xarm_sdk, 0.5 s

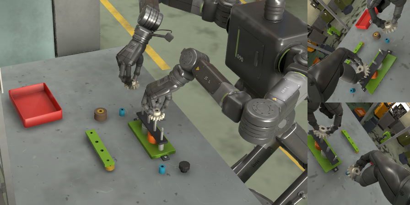R 441 -167 148, 0 -1 -100, 91 42 0, 17, tips 16 29 124, 24 62 125, 6 59 125, -10 43 56, -22 42 51. L 432 17 139, 0 0 -100, -90 43 0, 17, tips 16 -29 124, 24 -60 125, 6 -62 125, -10 -43 56, -22 -42 51. Base. Camera 1080 1219 1106, -39 -73 -57, -90 43 6
right.set_servo_cartesian([440.6, -166.7, 147.7, -179.8, 0.3, 114.7])
right.set_gripper_position(148)
right.move_thumb(15.7, 28.9, 124.0)
right.move_index(24.0, 61.8, 125.4)
right.move_middle(6.1, 59.4, 124.9)
right.move_ring(-10.4, 43.1, 55.7)
right.move_little(-21.9, 41.6, 50.9)
left.set_servo_cartesian([432.1, 17.4, 139.5, -180.0, 0.0, -115.5])
left.set_gripper_position(149)
left.move_thumb(15.5, -28.8, 123.8)
left.move_index(24.1, -59.6, 124.9)
left.move_middle(6.2, -61.7, 125.2)
left.move_ring(-9.9, -42.7, 55.6)
left.move_little(-21.7, -41.5, 50.7)
base.move(0.0, 0.0, 0.0)

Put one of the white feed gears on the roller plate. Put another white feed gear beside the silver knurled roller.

right.set_servo_cartesian([440.9, -166.7, 147.7, -179.9, 0.3, 114.7])
right.set_gripper_position(11)
right.move_thumb(17.2, 45.9, 118.9)
right.move_index(22.7, 52.8, 122.4)
right.move_middle(5.7, 51.5, 121.9)
right.move_ring(-10.6, 42.8, 55.6)
right.move_little(-21.1, 40.7, 51.6)
left.set_servo_cartesian([433.5, 16.6, 132.2, -180.0, 0.0, -115.5])
left.set_gripper_position(14)
left.move_thumb(16.4, -44.8, 118.9)
left.move_index(22.7, -53.2, 122.8)
left.move_middle(5.8, -52.6, 121.2)
left.move_ring(-10.0, -42.9, 55.2)
left.move_little(-20.9, -40.7, 51.5)
base.move(-0.1, -0.1, 0.0)
